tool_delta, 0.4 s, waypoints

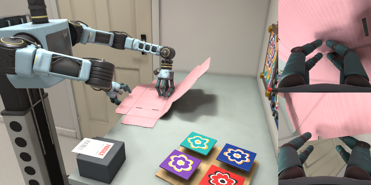R -107 509 1107, 53 67 52, -48 74 -47, 57, tips 19 -37 131, 19 37 131, -19 37 131, -19 -37 131. L 113 494 1086, -12 94 -31, 75 29 60, 7, tips 18 10 130, 19 -13 131, -19 -13 131, -19 13 131. Base. Camera 517, -2 40 91, 100 5 0

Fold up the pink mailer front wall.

R518471484500499499501t500500500i500500500m500500500r500500500 L502502508501499500515t501516505i500500500 B500500500
